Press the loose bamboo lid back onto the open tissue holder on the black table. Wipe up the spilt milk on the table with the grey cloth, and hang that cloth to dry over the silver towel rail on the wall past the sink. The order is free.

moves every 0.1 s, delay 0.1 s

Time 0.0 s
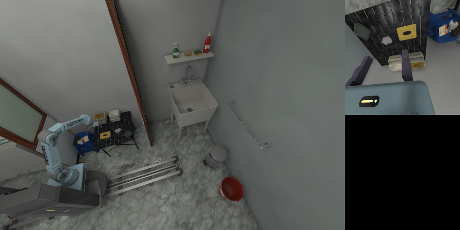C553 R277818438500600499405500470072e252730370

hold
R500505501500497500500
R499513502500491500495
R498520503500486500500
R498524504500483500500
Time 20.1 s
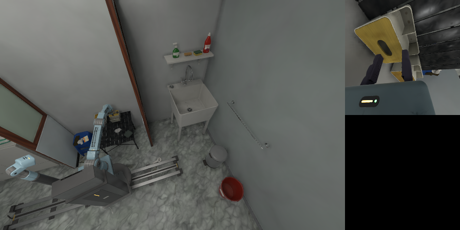C553 R290865521498599516510516402045e304783439

R517498468499517501500
R521503469498519501497
R523507471497519501500
R522509473497519501500
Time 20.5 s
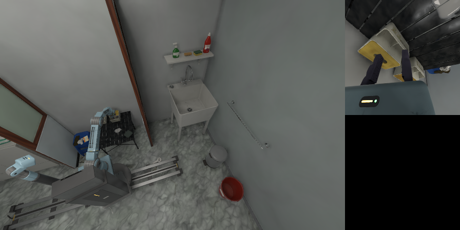C553 R298866507501599514483514402042e307770433

R524510473497519501500
R523510474498518502500
R525511473497519502500
R524510474497519501497
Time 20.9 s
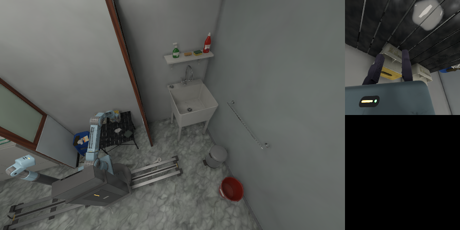C553 R309870496502600509455509411042e310765430

R523510474497518501500
R524509473498518502496
R524510474498519502500
R524510474497519501500
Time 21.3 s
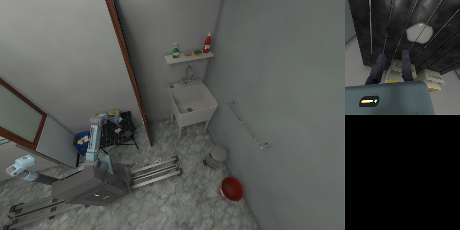C553 R318873485502600506435506424037e313763428

R524510473497519501500
R524510473497518501497
R524512473498518502500
R525514472498518501500
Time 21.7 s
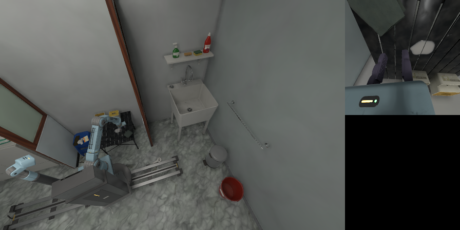C553 R330879472501600502414501449034e320761426

R527516471498517501500
R524517474499514501500
R519513481500510500500
R510508489500506500500
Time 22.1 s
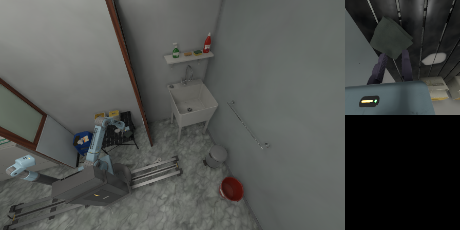C553 R340885462500600500405500468034e327762425

R504504496
hold
hold
hold
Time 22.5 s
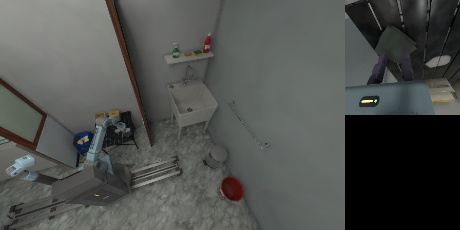C553 R341886460500600500405500470034e328763425

R499504503
R498509506500500499500
R497513507
R497514507
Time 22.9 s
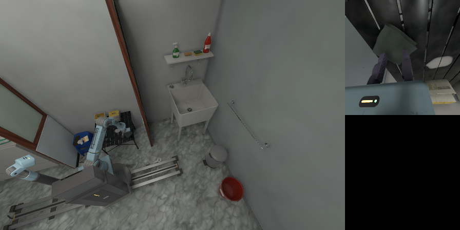C553 R340889462500600500405500470034e328764427

R498514505
R499512502
R500511500
R500509500
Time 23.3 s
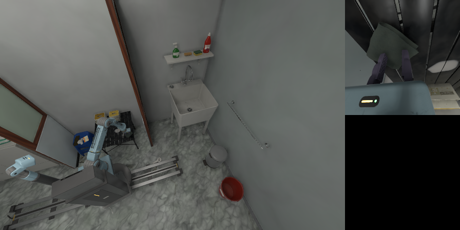C553 R339894464500600500405500470034e327770430

R500505500
R500502500
hold
hold
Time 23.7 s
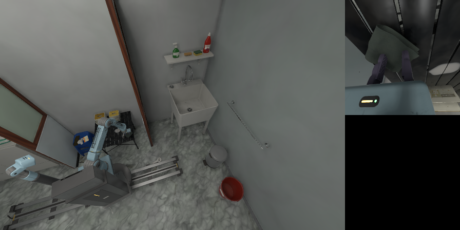C553 R339896464501600500405501470034e328772431

hold
R500501500
R501502500500500500493
R502502501
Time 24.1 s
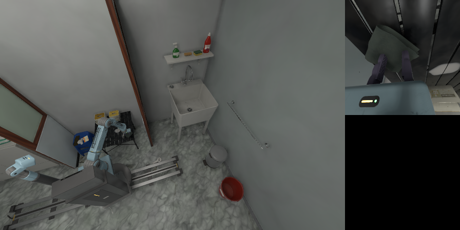C553 R339896464501600500405501470034e328772431

R504501501500500500486
R504501501
R504501501500500500493
R504501501
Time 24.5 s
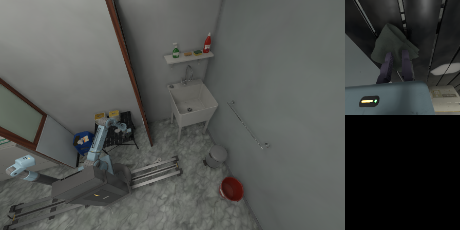C553 R341896464501600500405501470018e328772431

R504501501500500500494
R504501501
R504501501500500500491
R505501501
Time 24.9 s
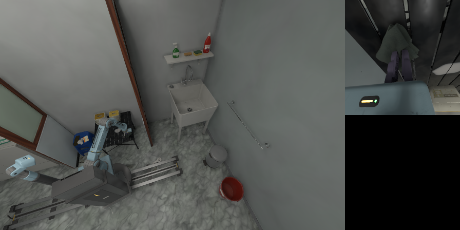C553 R342896465501600500405501470007e330772431

R504501501
hold
hold
hold
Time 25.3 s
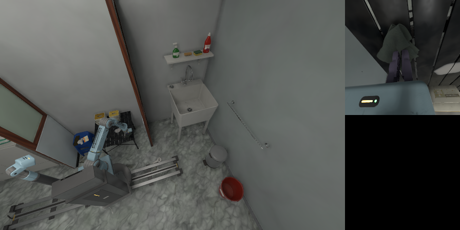C553 R343896465501600500405501470006e330773431

hold
hold
hold
R499501500
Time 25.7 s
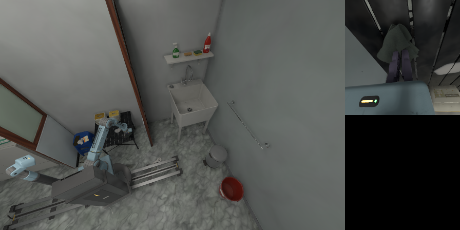C553 R343896465501600500405501470006e330773431

R492501497
R482502495
R472502492
R465502489
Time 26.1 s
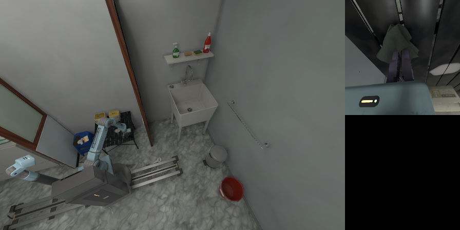C553 R337896463501600501405501470006e326771431

R462502487
R462502488
R461502488499500501500
R461502489
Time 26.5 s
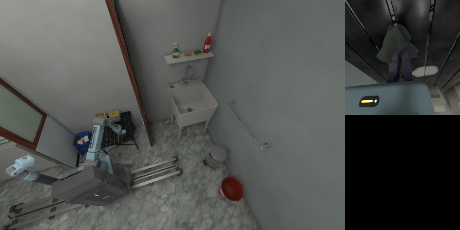C553 R321896458501600500405501470006e314769432

R462502493
R466502500
R473502510
R480503518
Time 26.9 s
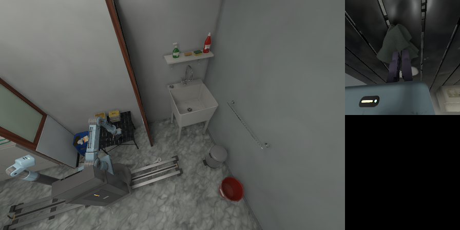C553 R307896458501600500405501470006e303768432

R486502523
R489502526
R491502527
R491502527
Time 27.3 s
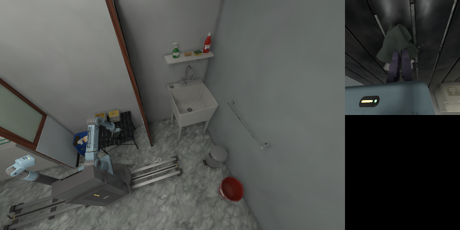C553 R303896467500600500405500470006e300771434

R492502527
R492502527
R491502527
R491502527
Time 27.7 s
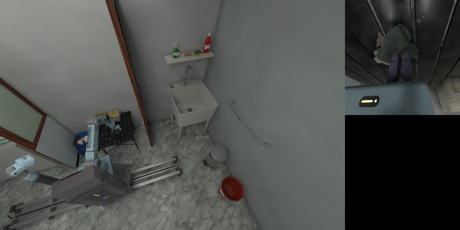C553 R299896480500600500405500470006e295777436

R492503527
R493502527
R497502525
R503503523
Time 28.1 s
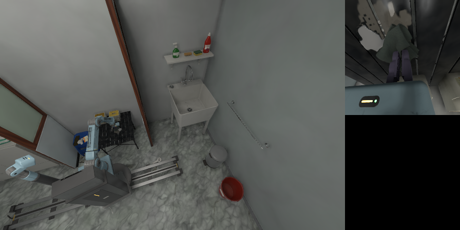C553 R296896491501600500405500470006e294784439

R514502518
R522503510
R526503501
R524502492
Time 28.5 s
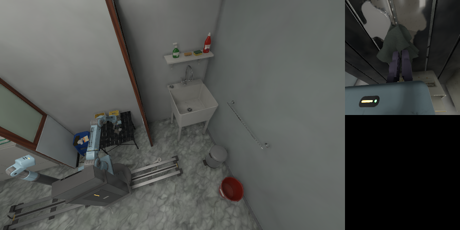C553 R302897496500600500405500470006e297787440

R518502481
R513503474
R510503471
R510503470
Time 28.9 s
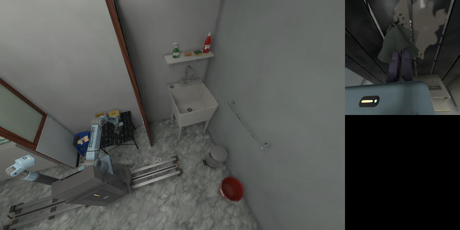C553 R310896487500600500405500470006e303780438

R509502470
R509503470
R509503470
R510502469
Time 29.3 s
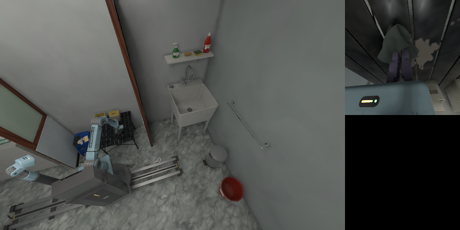C553 R313896474500600500405500470006e307774435

R511502470
R514503472
R519503478
R524502483
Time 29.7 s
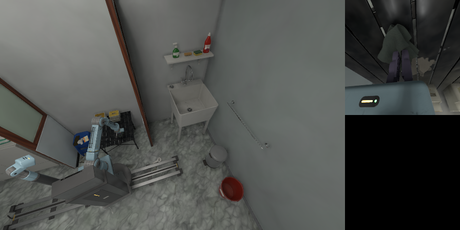C553 R318896464500600500405500470006e311771433

R528502487
R529503490
R525502493
R519502494
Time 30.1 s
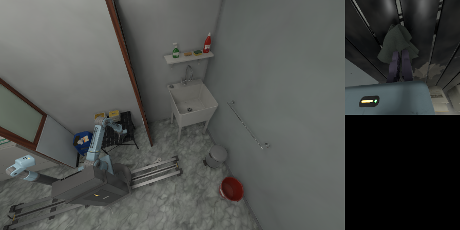C553 R330896459500600500405500470006e322769431

R511502497
hold
hold
hold
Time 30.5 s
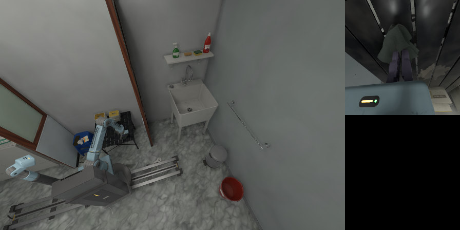C553 R332896459500600500405500470006e324769431

R501501500
R501497500e499496501
R501491500e499490501
R500485500e500484501
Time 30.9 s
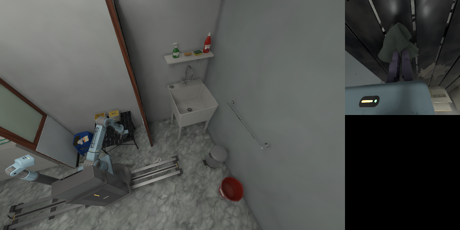C553 R333895458500600500405500470006e324769431

R500479500e500479500
R500474500e499475498
R500475500e499476498
R500477500e500477499
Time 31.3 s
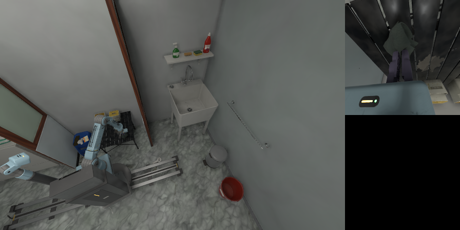C553 R333885459500600500405500470006e324760430

R500479500e500479500
R500479500e500479500
R500481500e500481501
R500480500e500480500
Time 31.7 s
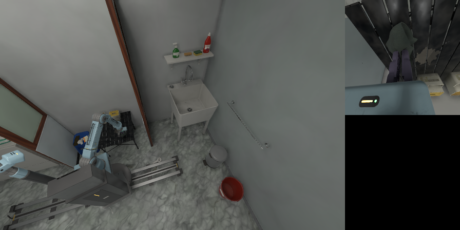C553 R333876459500600500405500470006e324751430

R500481500e500481500
R500480500e500480500
R500479500e500478500
R500479500e500479500
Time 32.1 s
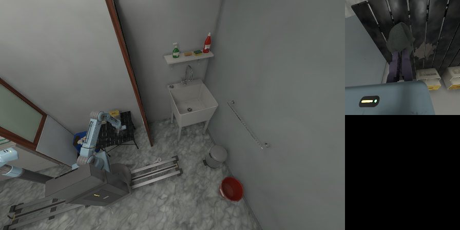C553 R333866459500600500405500470006e324739430

R500479500e500479500
R500480499e501480500
R500480500e500480500
R500482500e500481501
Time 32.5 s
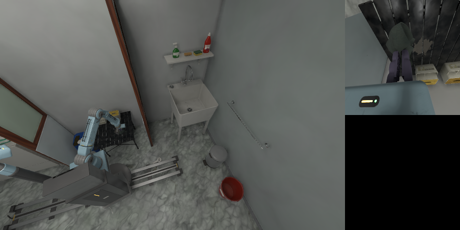C553 R333857458500600500405500470006e324730430

R500480500e500480501
R500479500e500479500
R500481500e500481500
R500486500e501484502
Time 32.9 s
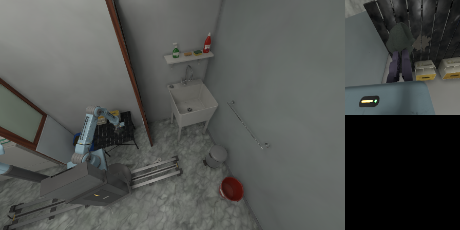C553 R333848458500600500405500470006e324722430

R500491500e501490503
Re500496501
hold
hold
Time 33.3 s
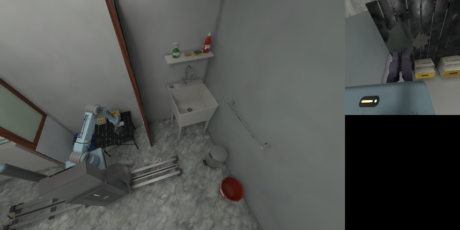C553 R333847458500600500405500470006e324719431

hold
hold
hold
hold
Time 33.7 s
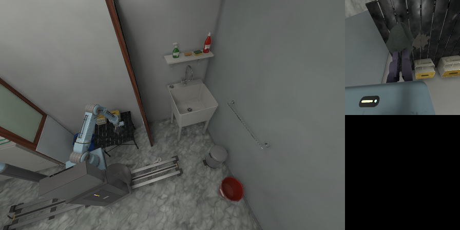C553 R333846458500600500405500470006e324719431

R504493497500502500500
R509486493500504500500
R515475487500507500500
R519467483500510500500
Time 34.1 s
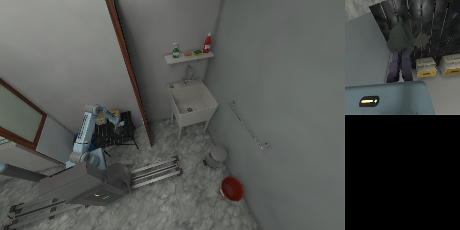C553 R336841456500600500403500476006e326714427

R523461480500512500500
R525460479500512500500
R525458478500512500500
R525458478501513500500
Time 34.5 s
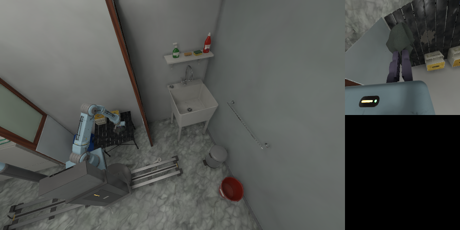C553 R347823446501600500400501493005e329699414

R525458479501513500500
R525458479502512500500
R526457479503513499500
R525457479503513499500
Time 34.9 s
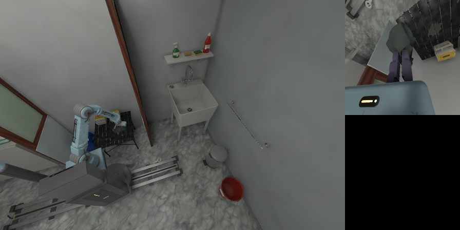C553 R357805437502600504401501513005e330686399

R525457480504513499500
R525456480505514499500
R526457480506514498500
R527457481507514497500
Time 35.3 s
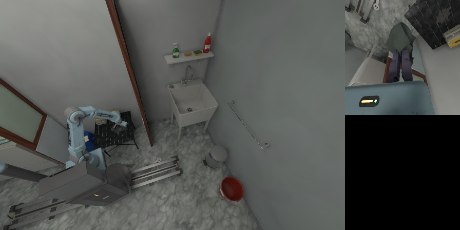C553 R367788429504599510405501530005e328678386

R526458482508514496500
R527458482510514495500
R526460483511513494500
R526462485511512493500
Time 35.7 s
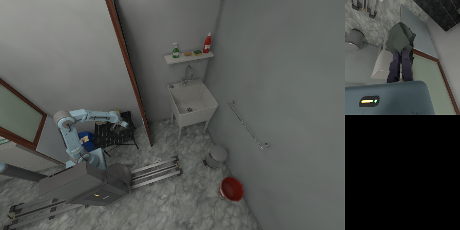C553 R380768420516596523414502551005e322670367

R524465486511512492500
R524466487511512492500
R523469487512511492500
R522471489511510492500
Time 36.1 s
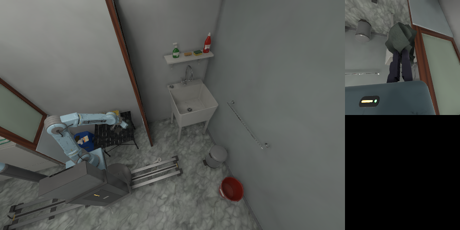C553 R389755415529590533423502564005e318668358

R517476490509508493500
R512484494506506495500
R506493497503503497500
R502497499
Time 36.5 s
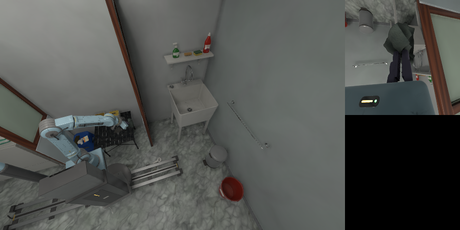C553 R396746412541582540430501572005e314667351

hold
hold
hold
hold
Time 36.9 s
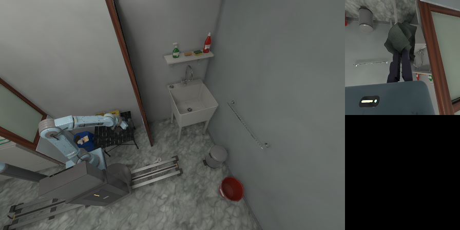C553 R396745412542582540430501572005e314667351

hold
hold
hold
hold
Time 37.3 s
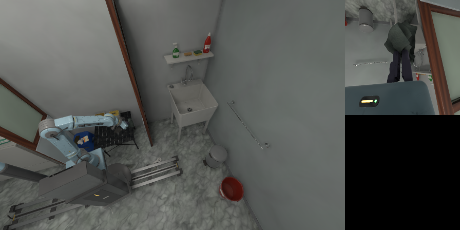C553 R396745412542582540430501572005e314667351

hold
hold
hold
B500499500
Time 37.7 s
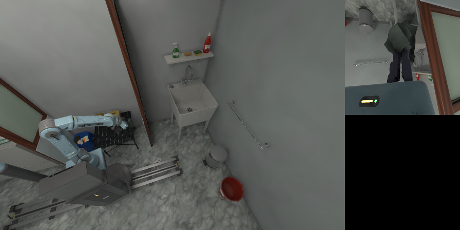C553 R396746412542582540430501572005e314667351

B499495498
B498489495
B497482493
B496476491
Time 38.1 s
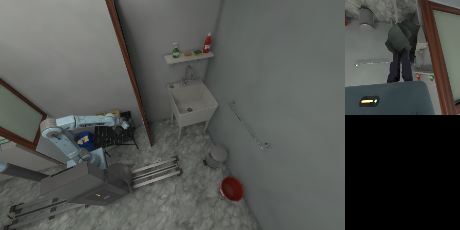C553 R399745412542582539431501572005e316667352

B495470488
B494464485
B494459484
B494453482
